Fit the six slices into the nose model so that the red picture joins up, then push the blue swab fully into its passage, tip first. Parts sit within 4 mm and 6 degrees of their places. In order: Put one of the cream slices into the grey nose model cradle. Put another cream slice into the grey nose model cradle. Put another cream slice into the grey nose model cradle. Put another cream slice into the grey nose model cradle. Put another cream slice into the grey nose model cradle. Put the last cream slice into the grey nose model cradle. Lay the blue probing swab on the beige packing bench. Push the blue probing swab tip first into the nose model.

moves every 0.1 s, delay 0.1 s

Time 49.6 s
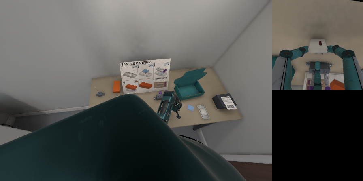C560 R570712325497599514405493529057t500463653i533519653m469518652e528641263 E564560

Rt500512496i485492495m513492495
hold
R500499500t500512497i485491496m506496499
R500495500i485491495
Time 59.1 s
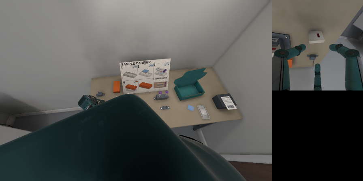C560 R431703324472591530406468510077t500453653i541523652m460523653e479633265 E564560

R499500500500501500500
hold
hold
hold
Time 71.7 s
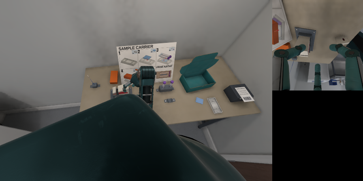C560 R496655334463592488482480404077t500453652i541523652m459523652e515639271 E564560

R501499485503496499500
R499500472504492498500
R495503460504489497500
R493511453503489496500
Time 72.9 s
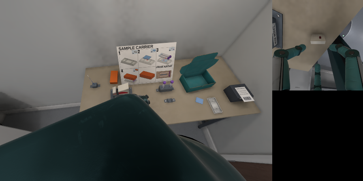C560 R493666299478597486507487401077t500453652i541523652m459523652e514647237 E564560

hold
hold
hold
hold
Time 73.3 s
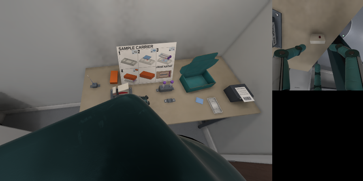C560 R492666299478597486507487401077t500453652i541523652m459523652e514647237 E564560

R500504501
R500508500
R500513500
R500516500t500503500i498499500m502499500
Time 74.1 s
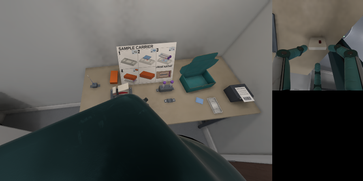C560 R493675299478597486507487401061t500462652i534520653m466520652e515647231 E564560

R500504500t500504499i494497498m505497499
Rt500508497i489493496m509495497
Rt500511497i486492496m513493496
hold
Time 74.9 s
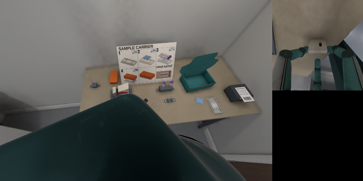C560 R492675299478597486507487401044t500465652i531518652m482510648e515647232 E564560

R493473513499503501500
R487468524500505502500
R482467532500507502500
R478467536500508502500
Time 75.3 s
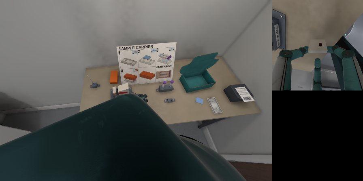C560 R488664306476596487502487401044t500465652i531518652m483510648e512646247 E564560

R476467537500508502500
R475469537501509502500
R473472538501511502500
R471482539500512501500
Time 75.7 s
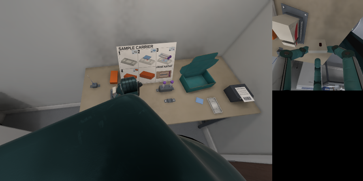C560 R478650321472595491489488401044t500465652i531518652m483510648e504640267 E564560

R470492540500513499500
R472506539499513497500
R477515536499512497500
R486516526500509497500
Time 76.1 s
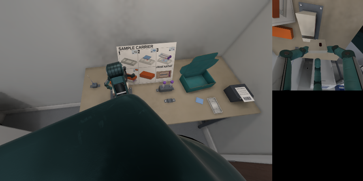C560 R466649338472596494471486405044t500465652i531518652m483510648e496632278 E564560

R493512515501506498500
R498507507501503499500
R499503503
R500501502500501500500
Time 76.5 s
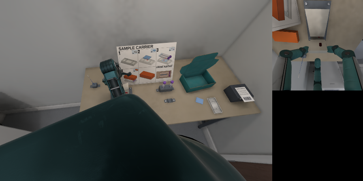C560 R463653344474597496464487408044t500465652i531518652m483510648e494631279 E564560

hold
hold
hold
R501502500501500499500
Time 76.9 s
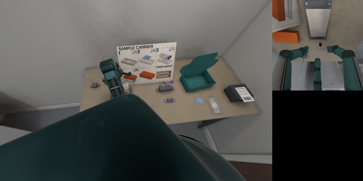C560 R463654344474597496463487408044t500465652i531518652m483510648e494631279 E564560

R501504500
R502506500500501499500
R502506500499501499500
R503504500
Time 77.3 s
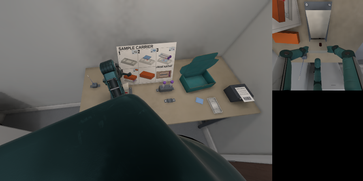C560 R464655345476597497462488408044t500465652i531518652m483510648e494632279 E564560

R502502500
R501503500
R501505500
R501508500
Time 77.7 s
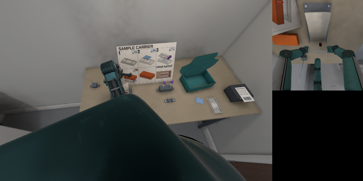C560 R464657345476597497462487408044t500465652i531518652m483510648e495632278 E564560

R500511500
R500513500
R500515500
R500515500
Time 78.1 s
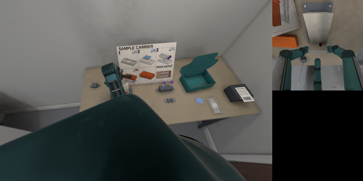C560 R464662345476597496462487408044t500465652i531518652m483510648e495633276 E564560

R500514499
R500512499
R500510499
R500508500
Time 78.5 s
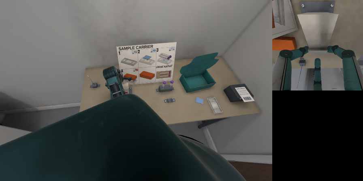C560 R464668344476597496462487408044t500465652i531518652m483510648e496635275 E564560

R500506500
hold
hold
Ri486491496m499500500
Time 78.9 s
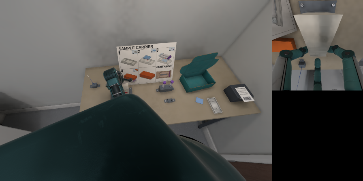C560 R464669345476597497462488408044t500465652i531518652m483510648e496635274 E564560

Rt500502501i494495500m492505504
Rt500484505i508504503m474515508
Rt500465504i529516504m463522508
R500502500t500457500i535520501m453527501
Rt500468497i530517498
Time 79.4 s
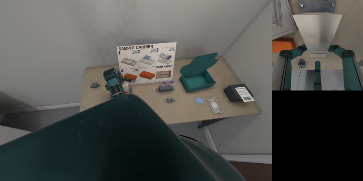C560 R464670345476597497462487408093t500442657i546527657m455526657e496635274 E564560

Rt500483496i520511495m479512495
Rt500492497
Rt500495498
hold
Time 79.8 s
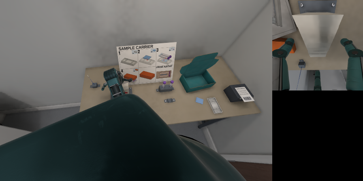C560 R464670345476597497462487408148t500417653i572541653m427542653e496635274 E564560

hold
R500494500t500508500i497498500m503498500
R500487500t500514500i492495500m508495500
R500477500t500513500i489494500m510494500
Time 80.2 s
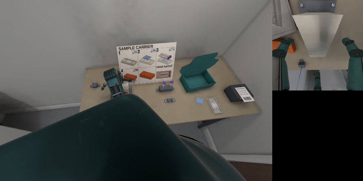C560 R464669344476597496462487408148t500416652i572542652m427542653e496635274 E564560

R499471500500501501500t500509500i490494500m510494500
R495472501499504504500t500506500i490494500m510494500
R491478501498506507500t500505500i490494500m510494500
R487485502497509510500t500505500i490494500m510494500
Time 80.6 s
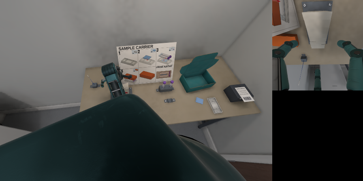C560 R463657345472596497459485410118t500432652i558533652m442534653e495632279 E564560

R484492502497511512500t500505500i490494500m510494500
R483495502497512514500t500507500i490494500m510494500
R482496502496512514500t500508500i490494500m510494500
R483497501496513514500t500509500i490494498m510494499
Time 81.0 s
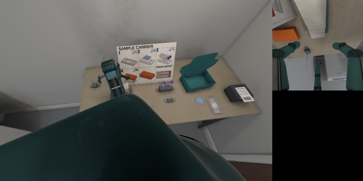C560 R456654345455589499449473418095t500439652i546526652m453527653e495631280 E564560

R482497501496513515500t500509500i490494493m510494494
R482497502496512515500t500509500i490494489m510494490
R482496502496512514500t500509500i489494486m511494485
R483496502496512514500t500512494i490494490m510494489
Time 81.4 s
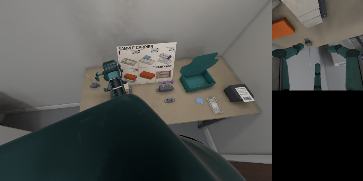C560 R447652346438578503443457430067t500450652i533519644m467519645e495632279 E564560

R482496502496513514500t500512490i490494495m510494494
R482496502496513514500t500511487i491495498m509495498
R482496501496512514500t500512489i495497499m505497499
R483496502496512514500t500510493i496498499m504497499
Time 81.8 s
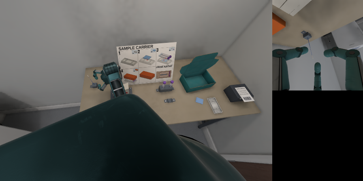C560 R439650347425565512441442444040t500465641i521512637m478513637e496633277 E564560

R483496502496512514500t500508497i498499500
R483496502495512514500t500505499m502499500
R484496502495512514500t500504500
R485497502495512514500t500505500
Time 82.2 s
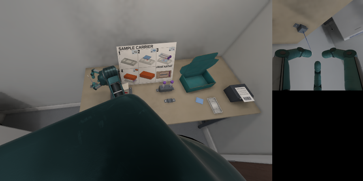C560 R432648349416550522446427459029t500475636i519511636m481511636e496635274 E564560

R486498501495512514500t500504499i497499499m502499499
R487498501494512514500t500502500i500500501m501500500
R488498500494512514500i501500500
R490500500494512514500
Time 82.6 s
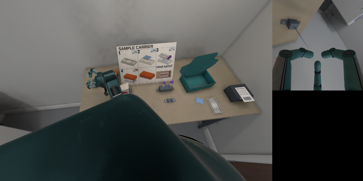C560 R426646350413534534456414474025t500479636i518510636m482510636e496637270 E564560

R491502500494512514500
R493503501493511514500
R494504500493511514500
R495505500493511514500
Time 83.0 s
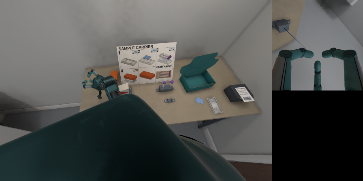C560 R422647350414521546471405489026t500479636i519511636m482510636e497639266 E564560

R496507500493511514500
R498508501493511514500
R499511501493511513500
R499511501492511513500
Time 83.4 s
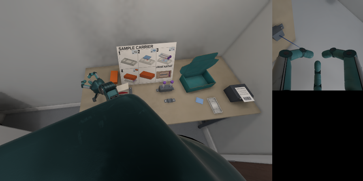C560 R421650351419509558491400503026t500479636i519511636m482510636e498641261 E564560

R500513501492511514500
R500514503492512514500
R501516504492512513500
R500518505492511513500
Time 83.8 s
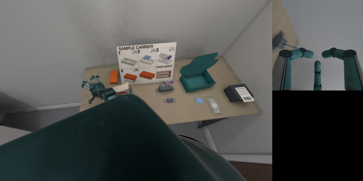C560 R421655352429502571512402514026t500479636i519511636m482510636e499642258 E564560

R500519506493511513500
R499519507493511512500
R498518508493510511500
R498513507495507508500
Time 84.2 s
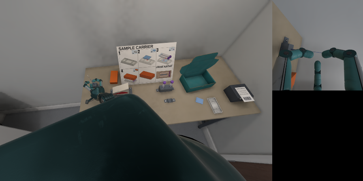C560 R421663355442498581532408521026t500479636i519511636m482510636e497642258 E564560

R498508504497505505500
R499504502
R500501501499501501500
R500500501
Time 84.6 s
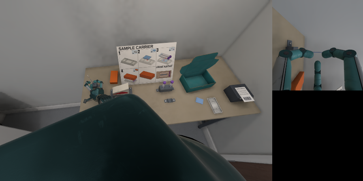C560 R421666357447498585540411523026t500479636i519511636m482510636e496641259 E564560

hold
hold
hold
R499501502
R498503504
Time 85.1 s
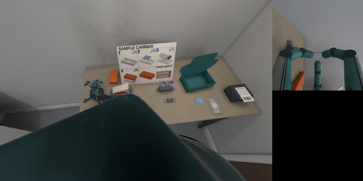C560 R420666358447498585540411523026t500479636i519511636m482510636e496641260 E564560

R496504508
R494505510500500501500
R493502511
R494502509
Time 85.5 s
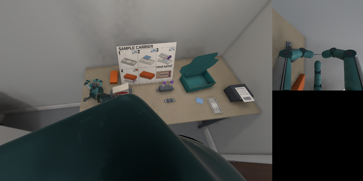C560 R418668361447497585541412523026t500479636i519511636m482510636e493639264 E564560

R495500507
R497500505
hold
hold
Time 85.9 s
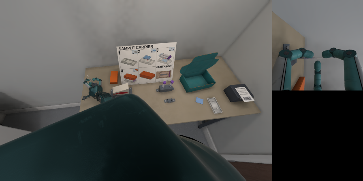C560 R417668364447497585541412523026t500479636i519511636m482510636e491637266 E564560

R500500500
Rt500505500i496498500m504498500
hold
Ri496498500m504498500
Rt500504500i496498500m504498500
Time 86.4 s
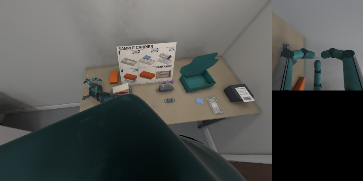C560 R417668364447497585541412523018t500483636i516509636m485508636e491637266 E564560

Rt500504500i496498500m504498500
Rt500504500i496498500m504498500
Rt500504500i496498500m504498500
Rt500504500i496498500m504498500
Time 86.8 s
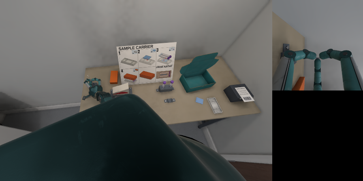C560 R417668364447497585541412523008t500488636i511507636m489506636e491637266 E564560

Rt500504500i496498500m504498500
Rt500505500i496497500m504497500
Rt500505500i496497500m504497500
Rt500502500i498499500m502499500
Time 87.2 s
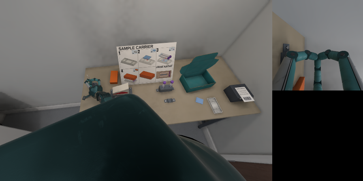C560 R417668364447497585541412523000t500492637i508505638m493504638e491637266 E564560

Rt500501498i497498497m503498497
Rt500502496i496497495m505497495
hold
Rt500504497i494497496m506496496
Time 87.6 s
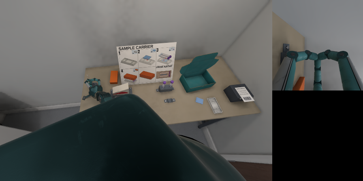C560 R417668364447497585541412523000t500492636i508504637m493504637e491637266 E564560

hold
hold
R500496500
R500492500
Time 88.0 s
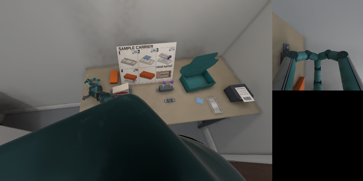C560 R417667364447497585541412523000t500492636i508504637m493504637e491637266 E564560

R500486499
R500482498499501500500
R500481498496503502500
R500482499493505505500
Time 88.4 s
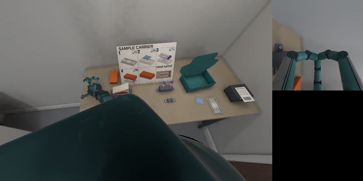C560 R417662363448498585541412523000t500493636i508504637m493504637e492638265 E564560

R500485499489507507500
R500488499487509508500
R500489498486510509500
R500490497486510509500
